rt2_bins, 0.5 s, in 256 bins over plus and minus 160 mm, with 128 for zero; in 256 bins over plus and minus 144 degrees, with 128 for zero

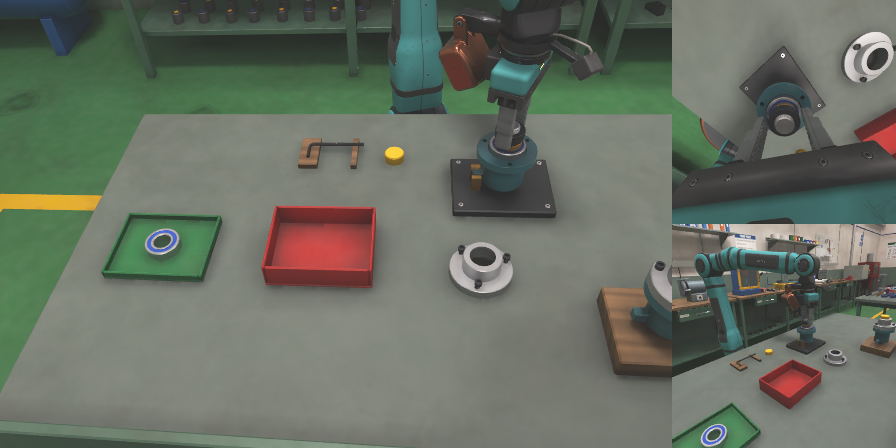R 475 150 121, 0 0 -100, 93 -37 0, 49. Camera 1178 55 662, -67 -16 -73, -16 98 -7

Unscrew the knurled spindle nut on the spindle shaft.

0 128 128 128 128 128 106 185
